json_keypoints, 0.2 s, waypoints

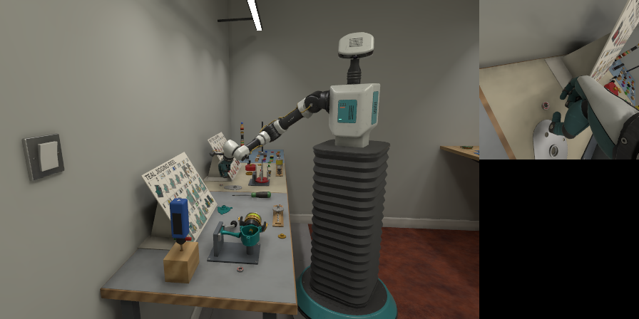R 281 -642 852, 0 -1 -100, -49 -87 1, 17, tips 17 25 106, 17 69 108, 6 43 74, -10 40 66, -22 39 60. Base. Camera 1449 421 1300, -76 -61 -21, -62 78 -2
{"arm": {"points": [280.9, -640.8, 971.8, 289.6, -625.9, 851.6, 271.5, -657.7, 851.9], "thumb": [17.3, 24.8, 106.1], "index": [17.1, 69.2, 107.8], "middle": [6.1, 43.4, 74.2], "ring": [-9.6, 40.5, 66.3], "little": [-21.5, 39.1, 59.6]}, "base": [0.0, 0.0, 0.000]}

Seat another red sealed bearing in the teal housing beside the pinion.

{"arm": {"points": [283.4, -650.0, 946.5, 292.7, -634.5, 826.4, 274.3, -666.3, 826.5], "thumb": [17.2, 24.6, 106.1], "index": [17.0, 69.4, 107.9], "middle": [6.1, 43.5, 74.0], "ring": [-10.1, 40.3, 66.2], "little": [-21.0, 38.4, 58.9]}, "base": [-0.1, 0.0, 0.000]}
